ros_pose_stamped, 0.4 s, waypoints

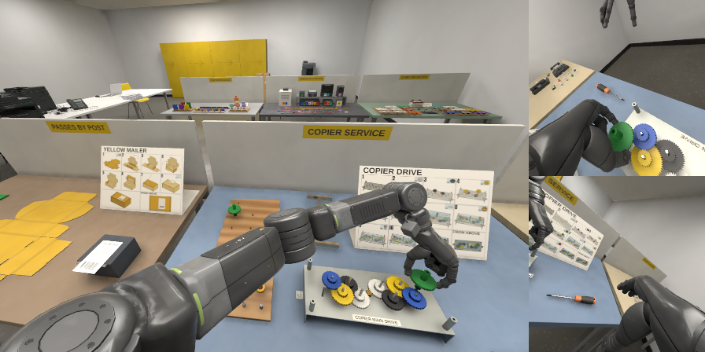R 406 -413 221, 42 2 -91, 91 4 42, 96, tips 15 -12 123, 21 106 124, 4 106 125, -13 107 122, -28 104 102. L 551 -81 117, -16 -1 -99, -9 100 1, 31, tips 15 -15 124, 15 -77 125, 6 -45 63, -10 -42 56, -22 -42 51. Base. Head 38 30. Camera 83 52 608, 66 53 -52, 62 -79 -3
right_pose: {position: {x: 0.4064, y: -0.4132, z: 0.2209}, orientation: {x: 0.673, y: 0.707, z: 0.156, w: 0.148}}
right_gripper: {position: 0.0960}
right_thumb: {thumb_x: 0.0150, thumb_y: -0.0121, thumb_z: 0.1231}
right_index: {index_x: 0.0211, index_y: 0.1057, index_z: 0.1242}
right_middle: {middle_x: 0.0040, middle_y: 0.1063, middle_z: 0.1253}
right_ring: {ring_x: -0.0125, ring_y: 0.1067, ring_z: 0.1216}
right_little: {little_x: -0.0282, little_y: 0.1044, little_z: 0.1022}
left_pose: {position: {x: 0.5505, y: -0.0814, z: 0.1168}, orientation: {x: 0.045, y: -0.996, z: 0.000, w: 0.082}}
left_gripper: {position: 0.0308}
left_thumb: {thumb_x: 0.0153, thumb_y: -0.0151, thumb_z: 0.1245}
left_index: {index_x: 0.0151, index_y: -0.0768, index_z: 0.1252}
left_middle: {middle_x: 0.0064, middle_y: -0.0450, middle_z: 0.0628}
left_ring: {ring_x: -0.0098, ring_y: -0.0424, ring_z: 0.0559}
left_little: {little_x: -0.0222, little_y: -0.0417, little_z: 0.0510}
base: {forward: 0.0000, left: 0.0000, turn_left: 0.000}
head: {pan: 0.663, tilt: 0.522}

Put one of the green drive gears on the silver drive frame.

right_pose: {position: {x: 0.4065, y: -0.4132, z: 0.2209}, orientation: {x: 0.673, y: 0.707, z: 0.156, w: 0.148}}
right_thumb: {thumb_x: 0.0149, thumb_y: -0.0120, thumb_z: 0.1231}
right_ring: {ring_x: -0.0126, ring_y: 0.1067, ring_z: 0.1216}
left_pose: {position: {x: 0.5510, y: -0.0808, z: 0.0934}, orientation: {x: 0.045, y: -0.996, z: 0.000, w: 0.081}}
left_gripper: {position: 0.0158}
left_thumb: {thumb_x: 0.0162, thumb_y: -0.0319, thumb_z: 0.1221}
left_index: {index_x: 0.0167, index_y: -0.0610, index_z: 0.1227}
left_middle: {middle_x: 0.0065, middle_y: -0.0451, middle_z: 0.0627}
left_ring: {ring_x: -0.0099, ring_y: -0.0425, ring_z: 0.0557}
left_little: {little_x: -0.0218, little_y: -0.0417, little_z: 0.0509}
